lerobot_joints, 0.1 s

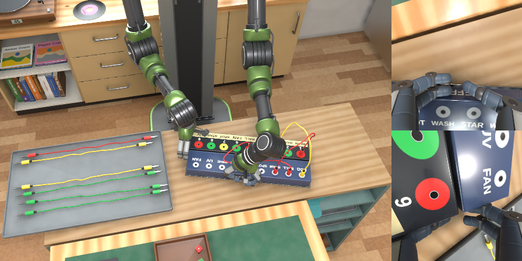R joints -22 6 88 13 -109 41, 490 -69 15, 34 -9 -94, 90 -27 35, 21, tips 0 -18 129, 12 23 132, -12 17 131. L joints -2 29 55 40 -90 73, 639 124 23, 9 -1 -100, -26 -97 -1, 17, tips 0 18 130, 12 -17 130, -12 -14 130. Torso joints 635. Base. Camera 1293 -108 1269, -59 6 -81, 10 99 0
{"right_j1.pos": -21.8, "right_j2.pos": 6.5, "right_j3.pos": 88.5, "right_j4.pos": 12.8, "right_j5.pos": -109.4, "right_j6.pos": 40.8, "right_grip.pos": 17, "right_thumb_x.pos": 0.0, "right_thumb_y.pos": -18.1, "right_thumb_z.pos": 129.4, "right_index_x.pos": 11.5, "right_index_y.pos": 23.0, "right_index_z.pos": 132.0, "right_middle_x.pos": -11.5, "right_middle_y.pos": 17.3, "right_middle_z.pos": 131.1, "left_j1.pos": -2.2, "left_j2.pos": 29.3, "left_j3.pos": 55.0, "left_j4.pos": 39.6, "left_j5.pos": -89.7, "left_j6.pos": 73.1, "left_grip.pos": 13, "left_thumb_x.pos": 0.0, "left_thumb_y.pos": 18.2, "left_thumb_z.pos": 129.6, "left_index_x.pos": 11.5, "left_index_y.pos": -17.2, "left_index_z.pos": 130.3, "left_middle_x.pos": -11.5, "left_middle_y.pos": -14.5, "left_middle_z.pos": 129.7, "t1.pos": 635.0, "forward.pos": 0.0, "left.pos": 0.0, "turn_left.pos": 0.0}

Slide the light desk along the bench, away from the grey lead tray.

{"right_j1.pos": -25.1, "right_j2.pos": 8.2, "right_j3.pos": 86.5, "right_j4.pos": 12.3, "right_j5.pos": -109.4, "right_j6.pos": 41.1, "right_grip.pos": 5, "right_thumb_x.pos": 0.0, "right_thumb_y.pos": -18.3, "right_thumb_z.pos": 129.5, "right_index_x.pos": 11.5, "right_index_y.pos": 10.0, "right_index_z.pos": 128.5, "right_middle_x.pos": -11.5, "right_middle_y.pos": 17.2, "right_middle_z.pos": 131.2, "left_j1.pos": 0.0, "left_j2.pos": 27.1, "left_j3.pos": 58.1, "left_j4.pos": 40.1, "left_j5.pos": -90.7, "left_j6.pos": 73.5, "left_grip.pos": 17, "left_thumb_x.pos": 0.0, "left_thumb_y.pos": 18.0, "left_thumb_z.pos": 129.8, "left_index_x.pos": 11.5, "left_index_y.pos": -17.1, "left_index_z.pos": 130.3, "left_middle_x.pos": -11.5, "left_middle_y.pos": -24.6, "left_middle_z.pos": 131.8, "t1.pos": 634.9, "forward.pos": 0.0, "left.pos": 0.1, "turn_left.pos": 0.0}
